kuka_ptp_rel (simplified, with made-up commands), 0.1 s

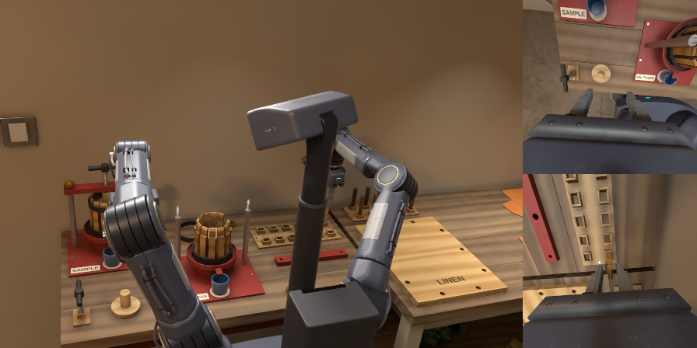R joints 26 43 39 55 -45 91 -84, 581 -350 107, 0 0 -100, 100 -1 0, 24. L joints 6 -7 10 101 -19 88 5, 331 284 212, 0 0 -100, -1 -100 0, 62. Torso joints 430. Base. Camera -809 387 988, 83 -30 -46, -31 -95 7

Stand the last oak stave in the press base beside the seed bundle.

; hold
